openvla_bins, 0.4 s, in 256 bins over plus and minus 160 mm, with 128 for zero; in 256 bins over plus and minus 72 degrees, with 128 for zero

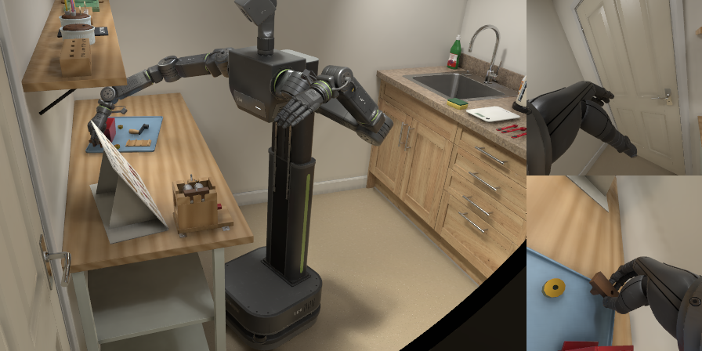R -725 -156 2116, -22 84 50, -24 45 -86, 18, tips 13 25 104, 20 56 105, 5 55 105, -8 36 47, -18 35 43. L 56 -143 1282, -61 76 22, 32 -2 95, 81, tips 13 10 103, 18 -89 104, 3 -90 105, -11 -90 102, -24 -88 86. Base. Camera 924, 2 -88 -47

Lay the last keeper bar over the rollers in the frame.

166 130 75 128 122 123 11 128 128 128 128 128 128 128 128 128 128 128 128 128 128 128 128 128 128 128 128 128 255 128 128 128 128 128 128 128 128 128 128 128 128 128 128 128 128 128 128
